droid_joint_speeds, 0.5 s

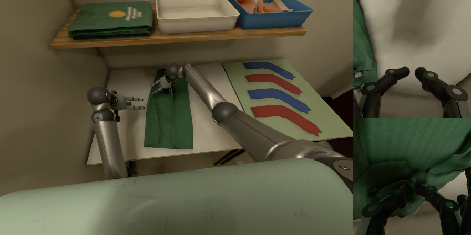R joints 49 1 -30 53 -51 -55 -26, 738 12 797, 40 27 -87, -30 94 16, 0, tips 0 -8 146, 23 82 144, 0 9 148, -23 78 145. L joints 8 -6 7 118 -6 -98 -92, 567 238 851, 46 -4 -89, 1 100 -4, 7, tips 0 13 145, 23 -101 130, 0 -11 146, -23 -99 132. Torso joints 702. Base. Head -6 59. Camera 123 -7 1413, 51 -6 -86, -11 -99 0

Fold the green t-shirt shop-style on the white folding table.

[0.14, -0.06, -0.06, -0.23, 0.17, 0.14, -0.14, 1.00, 0.000, 0.000, 0.000, 0.000, 0.000, 0.000, 0.000, 0.000, 0.000, 0.000, 0.000, 0.000, 0.00, 0.00, 0.00, 0.00, 0.00, 0.00, 0.00, 0.94, 0.000, 0.000, 0.000, 0.000, 0.000, 0.000, 0.000, 0.000, 0.000, 0.000, 0.000, 0.000, 0.000, 0.000, 0.000, 0.000, 0.00, 0.00]
